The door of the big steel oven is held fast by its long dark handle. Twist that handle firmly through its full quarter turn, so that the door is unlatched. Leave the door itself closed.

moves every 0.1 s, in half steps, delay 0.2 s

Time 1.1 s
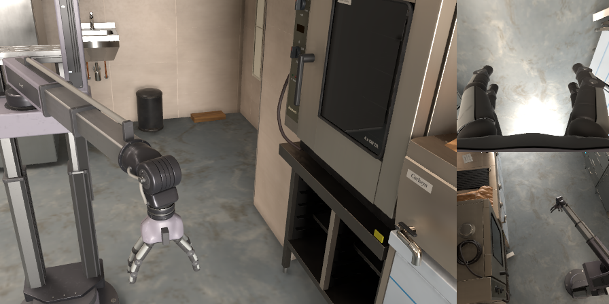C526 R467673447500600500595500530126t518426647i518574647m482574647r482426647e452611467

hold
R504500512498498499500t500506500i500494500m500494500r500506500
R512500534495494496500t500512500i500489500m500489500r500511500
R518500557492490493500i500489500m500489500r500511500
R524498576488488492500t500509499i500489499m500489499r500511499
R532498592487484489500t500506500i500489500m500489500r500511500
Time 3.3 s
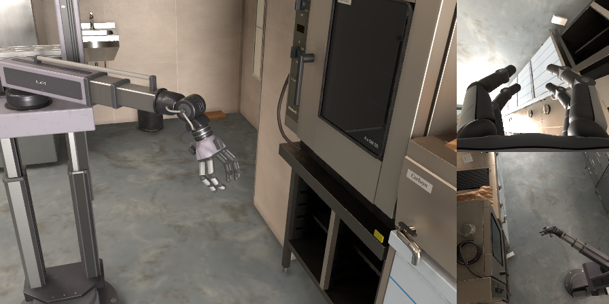C526 R505664539547585476558491581053t518465646i518533646m482533646r482467646e454611565

R542482606494480487500
R540482605494480487500
R541482607494478487500
R539482607494480487500
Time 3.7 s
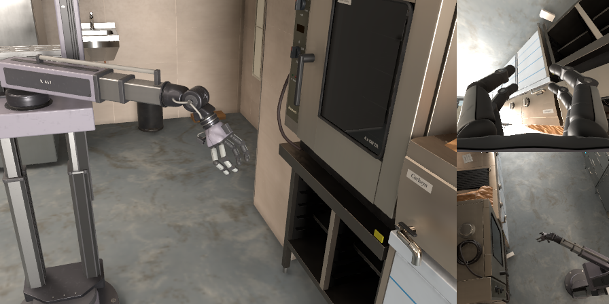C526 R514660561557579478545492589055t518464646i518536647m482536647r482464646e455611582

R539480607494480487500
R537480606494480487500
R537480606496480488500
R536480604496480486500
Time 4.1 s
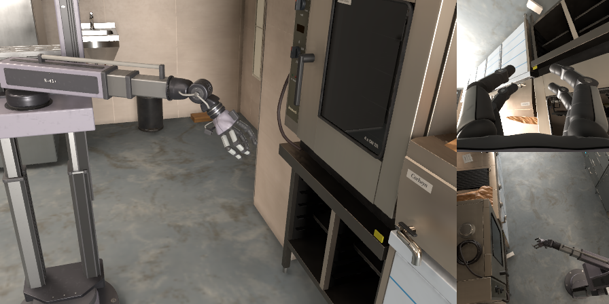C526 R523656584567573483531493595056t518464646i518536646m482536647r482464646e457611599

R537480606496480486500
R536480608496480488500
R535480607496482488500
R535478607496482486500
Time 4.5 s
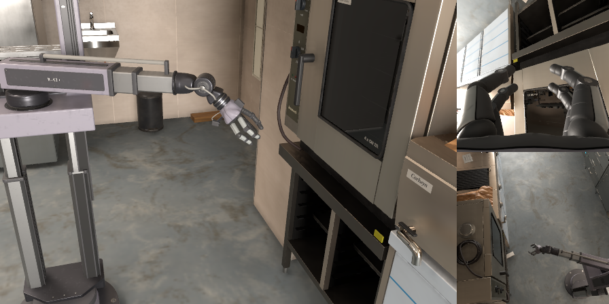C526 R530652606575566491518494598056t518464646i518536646m482536647r482464646e459611613

R533478607496482486500
R533478607498482487500
R533478607498482487500
R534476609498482487500
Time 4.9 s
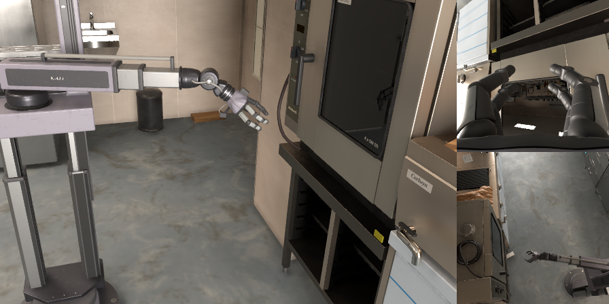C526 R537647628581559499505496600056t518464646i518536646m482536647r482464646e462611628

R533476605498482487500
R533476605498484487500
R533476605498484487500
R535476601498484487500
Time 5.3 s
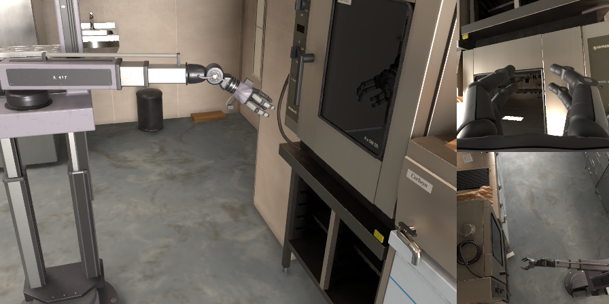C526 R545642651586551508492497600056t518464646i518536647m482536647r482464646e467611643

R531478587500486487500
R527482569500490489500
R521486554500492494500
R514492532499496496500
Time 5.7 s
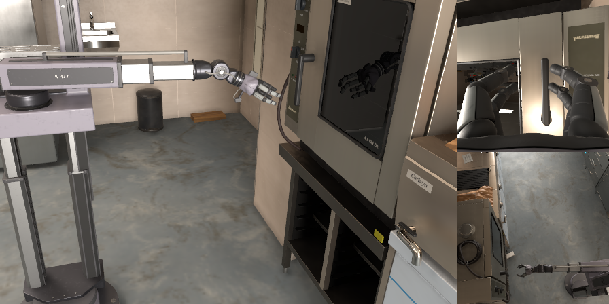C526 R551638670589543516483500599056t518464646i518536647m482536646r482464646e472611655

hold
hold
hold
R504500501i500499500m500499500r500501500
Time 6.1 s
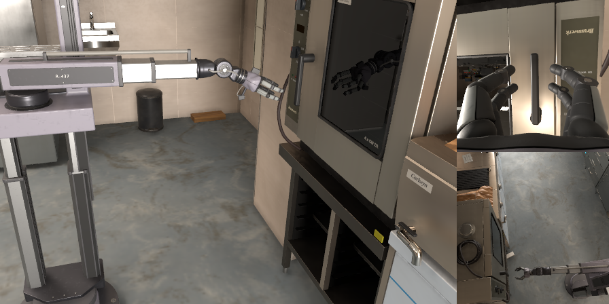C526 R553637674589541517481500598056t518464646i518536647m482536647r482464646e474611658

R521500505t500505500i500495500m500495500r500505500
R544500509
R567500513i500495500m500495500r500505500
R581500518t500504500i500495500m500495500r500505500
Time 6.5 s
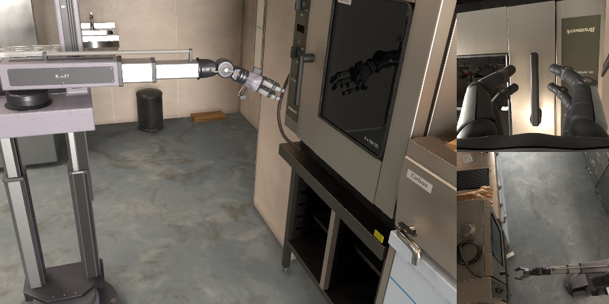C526 R557637675589541517481500598049t518467646i518533647m482533647r482467647e478611659

R574500519t500504500i500494499m500494499r500506499
R559500519t500512497i500483495m500483495r500517495
R540500514t500501500i500498500m500498500r500502500
R525500507i500503501m500503501r500497501
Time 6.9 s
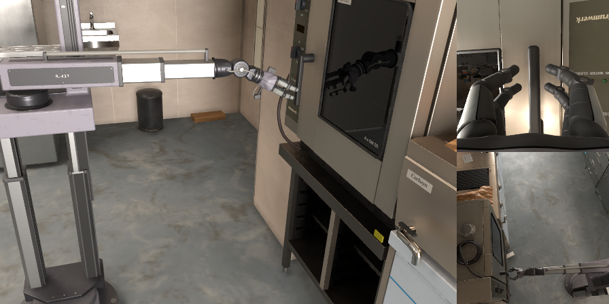C526 R572637679589542517481500598036t518473646i518525645m482525645r482475645e493611663

R512498502t500495502
hold
R500500500
hold
